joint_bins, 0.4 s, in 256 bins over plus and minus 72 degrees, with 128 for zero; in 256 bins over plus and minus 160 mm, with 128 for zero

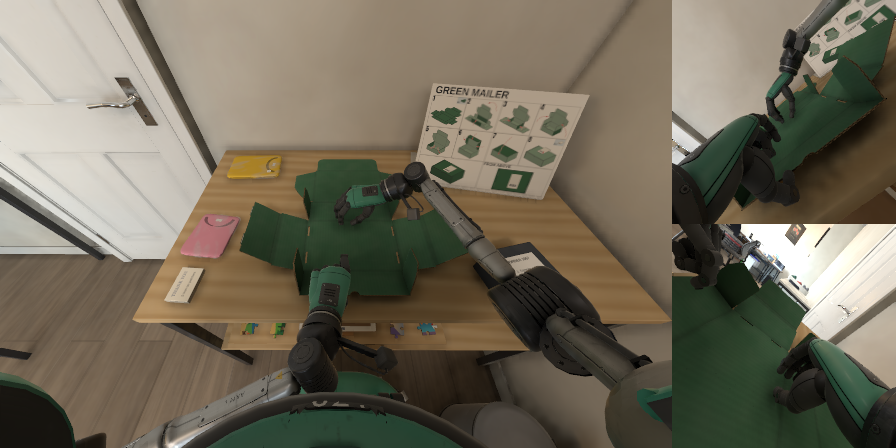R joints 45 17 -35 63 87 -74 -78, 536 -28 23, 2 33 -94, -2 94 33, 19, tips 13 30 124, 21 65 126, 4 65 125, -12 65 122, -28 67 109. L joints 2 28 -63 128 -49 -69 65, 341 -7 35, 48 -6 -88, -87 12 -48, 30, tips 16 -16 107, 16 -78 108, 6 -44 74, -10 -40 66, -21 -39 60. Torso joints 270. Base. Head 1 45. Camera 118 1 519, 64 1 -77, 1 -100 0

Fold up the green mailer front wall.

128 128 128 129 128 128 128 95 130 128 128 128 128 128 128 128 128 128 128 128 128 128 128 139 131 135 134 152 133 114 68 128 128 127 128 128 128 128 128 128 128 128 128 128 128 128 128 128 128 128 128 128
